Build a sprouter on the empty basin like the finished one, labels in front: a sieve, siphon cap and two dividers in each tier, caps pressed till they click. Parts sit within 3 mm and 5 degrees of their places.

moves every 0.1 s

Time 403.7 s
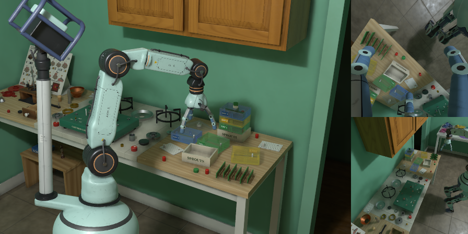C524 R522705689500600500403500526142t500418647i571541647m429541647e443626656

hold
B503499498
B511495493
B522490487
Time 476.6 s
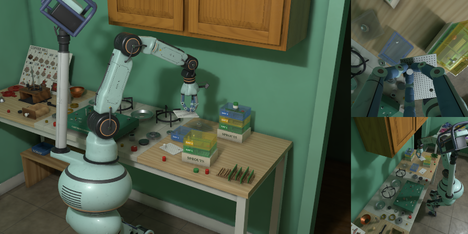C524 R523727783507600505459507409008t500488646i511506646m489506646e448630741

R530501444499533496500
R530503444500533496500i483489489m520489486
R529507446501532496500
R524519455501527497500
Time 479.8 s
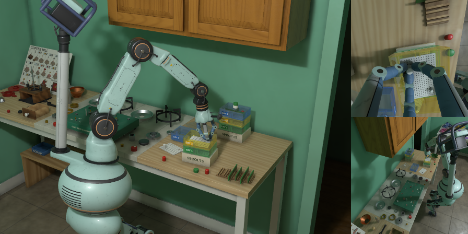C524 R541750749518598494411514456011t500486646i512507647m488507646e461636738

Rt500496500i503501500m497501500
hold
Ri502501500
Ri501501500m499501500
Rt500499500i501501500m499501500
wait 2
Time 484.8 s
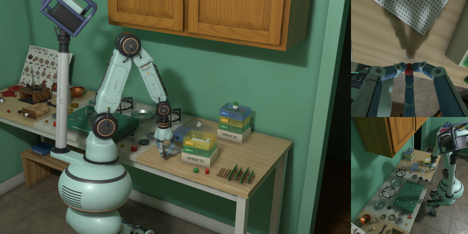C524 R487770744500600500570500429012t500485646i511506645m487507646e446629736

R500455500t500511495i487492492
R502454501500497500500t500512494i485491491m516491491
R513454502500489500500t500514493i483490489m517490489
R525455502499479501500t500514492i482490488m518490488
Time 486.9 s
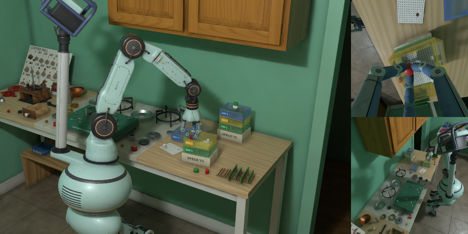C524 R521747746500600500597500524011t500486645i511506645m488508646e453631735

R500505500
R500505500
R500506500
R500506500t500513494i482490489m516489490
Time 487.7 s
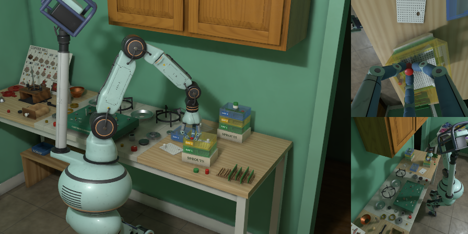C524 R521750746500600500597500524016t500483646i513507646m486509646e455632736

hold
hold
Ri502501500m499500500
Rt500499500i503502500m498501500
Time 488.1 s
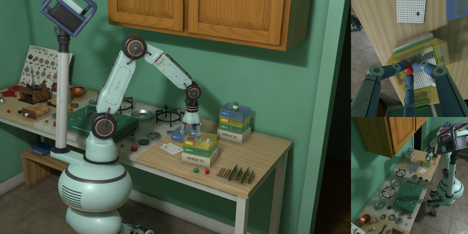C524 R521750746500600500597500524018t500483646i515508646m485509646e455632736

Rt500498501i503502501
Rm498501501
Rt500500501i500501501m499500501
R500497500t500505500i496498500m503498500
R501491499m504497500
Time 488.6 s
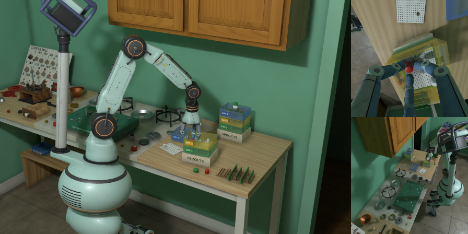C524 R521750746500600500597500524020t500482647i516509647m484510647e455632736

R501490498t500505500i495497500m504497500
Rt500505500i496498500m504498500
R500500500t500505500i496498500m504498500
R500503500t500505500i495497500m504498500
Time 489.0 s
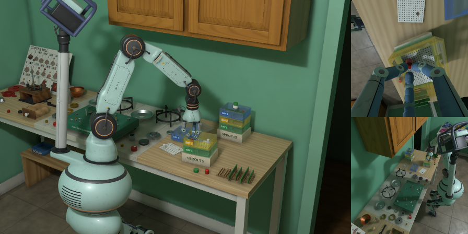C524 R522747746500600500597500524008t500489647i511506647m488507647e453631735

R500505500t500505500i495497500m504498500
R500506500t500505500i495497500m505497500
R500506500i497498500m505497500
R500508500t500500499i499499499m505497500
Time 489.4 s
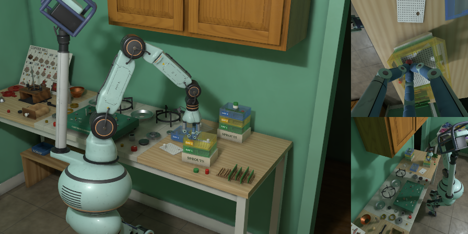C524 R521748746501600500597500524001t500493648i508505648m492505648e454631735

R501510500t500507496i491494494m508495495
R500512500
R500511500t500509496i489494494m509495494
Ri488493493m510494493
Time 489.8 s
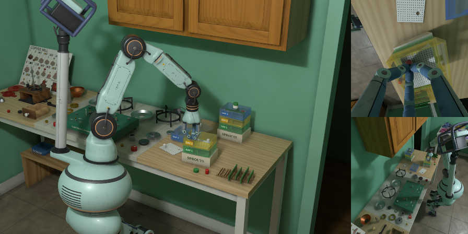C524 R522749746501600500597499524002t500492647i509505647m492505647e455632736

Rt500511495i487492493m511494493
Ri486492492m512493492
Rt500512494i485491491m513493491
R500504499t500510495i487493493m511494493
R500494499t500502497i495497496m504498496
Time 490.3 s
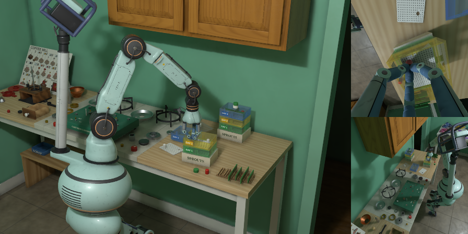C524 R521749746500600500597500524002t500492647i508505647m491505647e454632735

R500486499t500494499i504502499m496502499
R500481500t500490500i507504499m493504500
R505474496500503500500i507504501
R515464489500506500500
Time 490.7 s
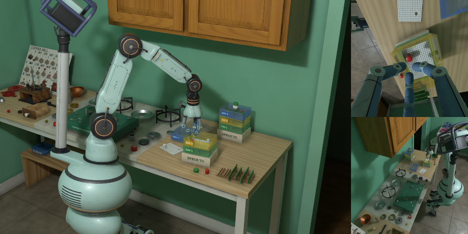C524 R523739745500600500598500521016t500483646i513508646m486508646e451630734

R528467480500511500500
R540482470500516500500
R549505465500519500500i501500500
R551527464500519500500
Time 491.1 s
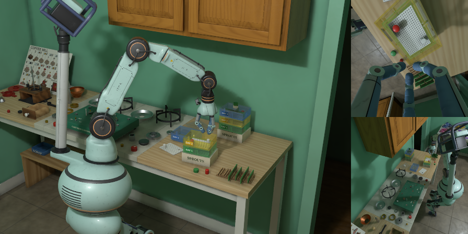C524 R541735732500600500600500497017t500483646i514508647m485508646e460633731

R550540464500519499500
R550546463500520499500
R548547465500519499500
R545548467499517499500
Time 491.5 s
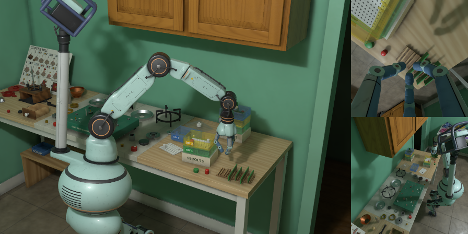C524 R562754716499600500595501469018t500483646i515508647m485508646e483649724

R533539476499513499500
R519529486500508499500
R508516495
hold
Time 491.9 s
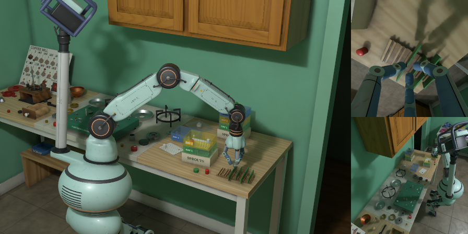C524 R570765711500600500591500459018t500483646i515508647m485508646e494660720

hold
hold
R500502500
R501506500500501500500
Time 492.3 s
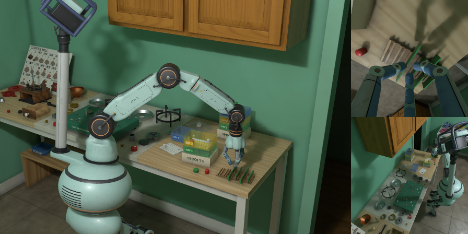C524 R570766711500600500591500459018t500483646i515508647m485508646e494660720

R501511499
R501513499
R501513500t500505500i496498500m504498500
R500512500
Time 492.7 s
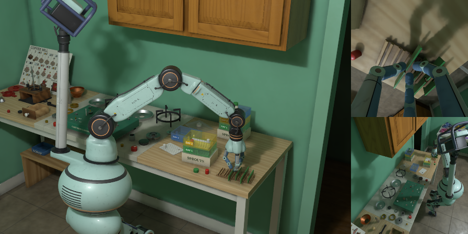C524 R570771711500600500591500459014t500485646i513507647m487508646e496663720

R500511500t500505500i496498500
R500507500t500505500i495497500m504498500
Rt500505500m504498500
Rt500501500i499499500m500499500
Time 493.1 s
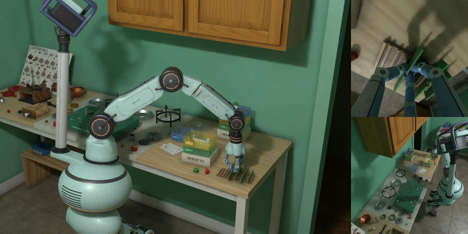C524 R570773711500600500591500459006t500489647i509506647m490506647e497664720

Rt500505497i493495495m506495496
Rt500511493i486491490m513491491
Rt500515491i483489487m517489488
Ri486490489
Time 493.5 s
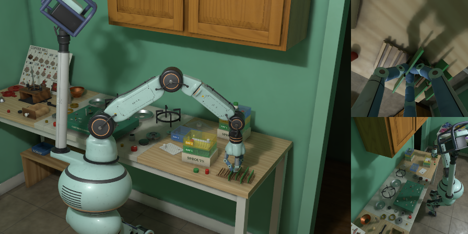C524 R570774711500600500591500459001t500490646i505505644m494505645e497664720

Rt500515492i486490490
R500498500
R500492500
R500482500500501500500
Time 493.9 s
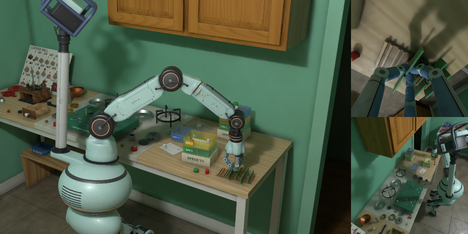C524 R570771711500600500591500458001t500490646i505505644m494505645e496664720

R498468502500503500500
R494457506500508500500
R484451516500520500500
R474452526501532500500i487489491
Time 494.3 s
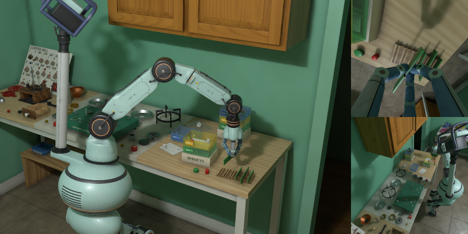C524 R566752715501600500580499439001t500490646i505505644m494505645e489654722

R466454533502540500500
R464460535502544500500
R463473536502545501500
R464487536502545501500
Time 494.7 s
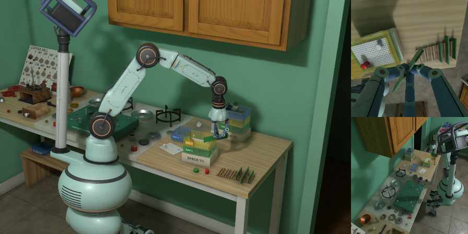C524 R550737731502600502526501403001t500490646i505505645m494505645e471639729

R464496536502546501500
R465500534503544501500i488488490m513489490
R471503528503536501500
R479505521502527501500
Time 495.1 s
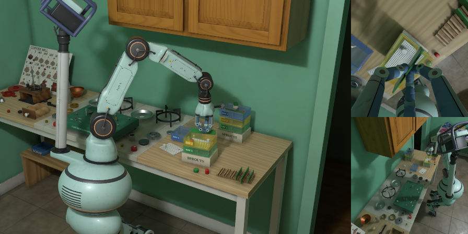C524 R536738744503600503467504406001t500490646i505505645m494505645e459633733

R489511511501515501500
R497514503
R500510500
hold
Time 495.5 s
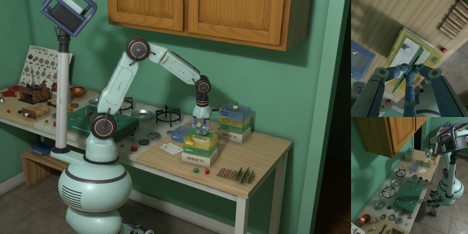C524 R534742746503600503460504409001t500490646i505505645m494505645e459633734

R500500500500500500500
hold
hold
R500503499501500500500
R499505498502500500500
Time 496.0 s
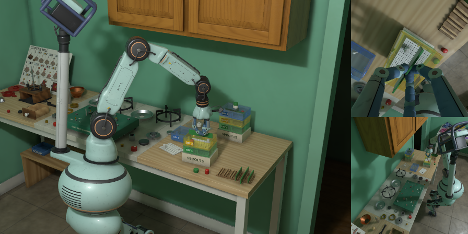C524 R534743746503600504459505409001t500490646i505505645m494505645e459633734

R499505498m512488491
R500505499
R500508500
R500511500t500515491i489488491
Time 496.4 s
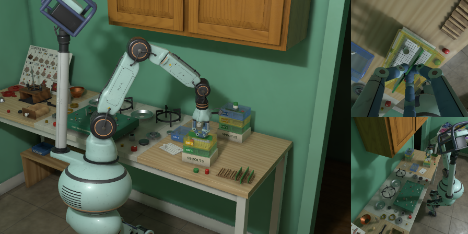C524 R534746746503600505459506409001t500490646i505504645m494504645e460634734

R500512500
R500512500
R500511500
R500509500t500512493i491491493m509491493
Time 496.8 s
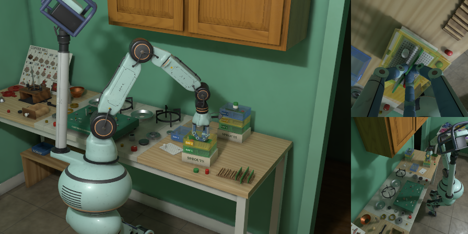C524 R534751745503600505459506409001t500490646i506504645m494504645e463635735

R500505500t500504498i497497498m503497498
Rt500499500i501501500m499501500
Rt500497500i503502500m497502500
Rt500496500i504502500m496502500
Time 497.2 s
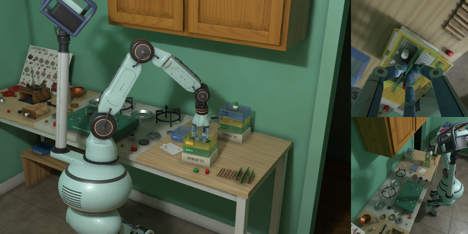C524 R534752745503600505460506409006t500487647i507506645m492506645e463636735

hold
Ri504502501
Rt500499500i504501501m497501501
Rt500499500i504501501m497501501
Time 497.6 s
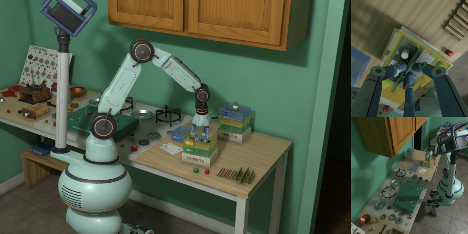C524 R534752745503600505459506409012t500484647i511507646m489507645e463636735

Ri503501501m497501501
Rt500499500m498501501
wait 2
R500493500
R501483499500499499500i501500500
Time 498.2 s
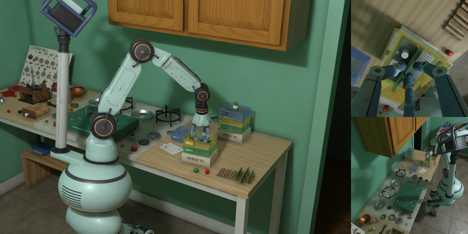C524 R534751745503600505459506409017t500483647i514508646m486508647e463635735

R507471493500492499500
R515463484499483500500
R527469474498472500500
R535482466497463499500
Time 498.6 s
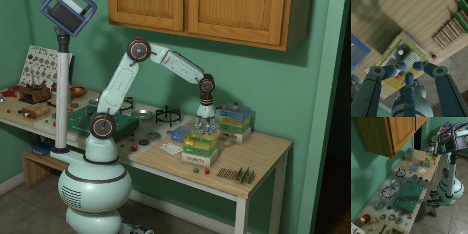C524 R541737739502600505484505401017t500483647i515508646m486508647e462634732

R540503461497458499500
R540523461498458499500
R541537461498457499500
R540544461497456499500
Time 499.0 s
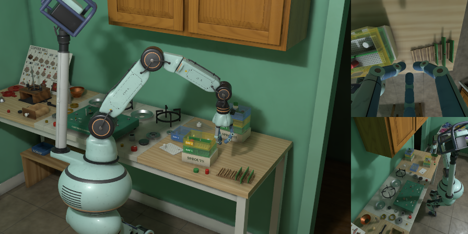C524 R558744722501600503546502411017t500483647i515508646m486508647e479645726

R539546462497458499500
R537544464498460499500
R529535471499468499500
R518522482499480499500
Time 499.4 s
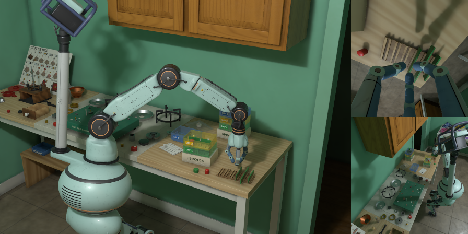C524 R572761708499600501585501447017t500483647i515508646m486508647e495662717

R508511492499490499500
hold
hold
hold
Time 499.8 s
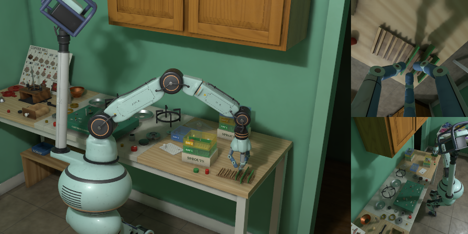C524 R575765704500600500591500458017t500483647i515508646m486508647e497665716

R501506501
R502511501499500500500
R502513501
R501512501t500505500i496498500m504498500
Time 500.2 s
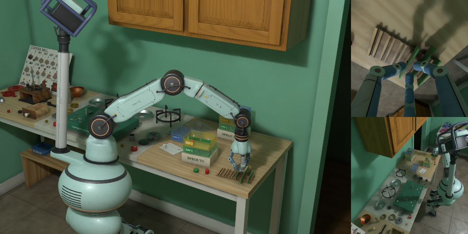C524 R576769705500600499591500458017t500483647i515508646m486508647e499667716

R500511500
R500511500t500505500i496498500m505497500
R500507500t500505500i496498500m505497500
Rt500501500i496498500m505497500
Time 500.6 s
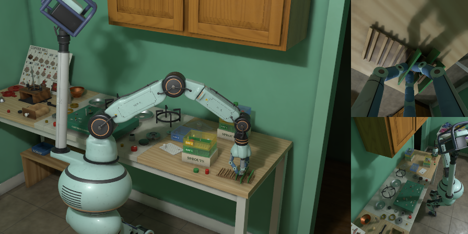C524 R576773705500600499591500458007t500488647i511506647m490506647e500669716

Ri496497500m500500499
Rt500499499i495497499m499500499
Ri495497499
Rt500505498i496497498m505497498
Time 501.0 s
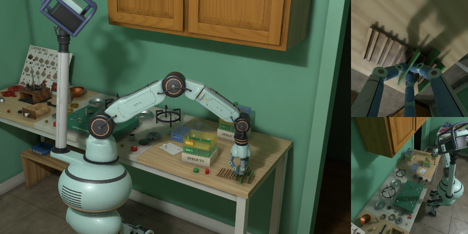C524 R576773705500600499591500458005t500487647i507505647m491506647e500669716

Rt500510495i492494494m511493494
Rt500515493i487491490m516490490
R500499500i486490489m515490490
R500493500m515491490
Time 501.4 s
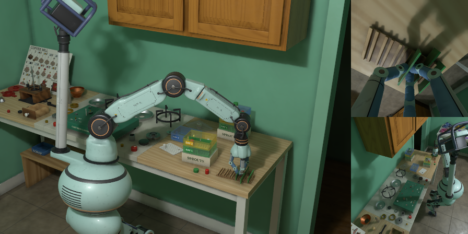C524 R576773705500600499591500458001t500489646i506504646m494504646e500669716

R500484500
R499471501i487491490
R496460504
R485455514
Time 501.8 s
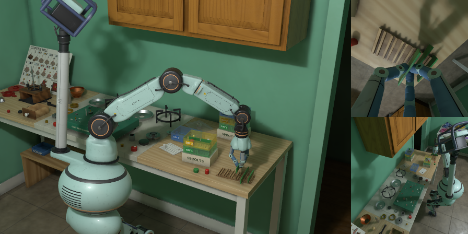C524 R575761706501600499591499458001t500490646i506504646m494504645e496663717

R474455525
R464454536501500501500
R457455542
R454461544
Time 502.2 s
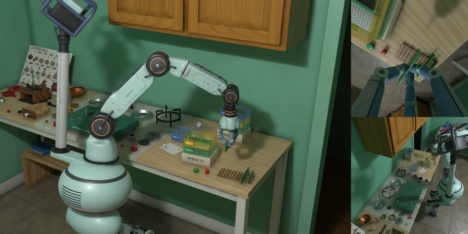C524 R561741720501600500591500458001t500490646i506504646m494505645e480646725

R454469545501501502500
R455483544
R456496543
R462509537
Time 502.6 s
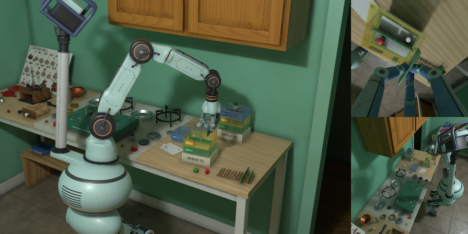C524 R541733739500600501591501458001t500490646i506504646m494505645e462634732

R470518530i487490490
R483520517
R494517507501500501500
R499510502
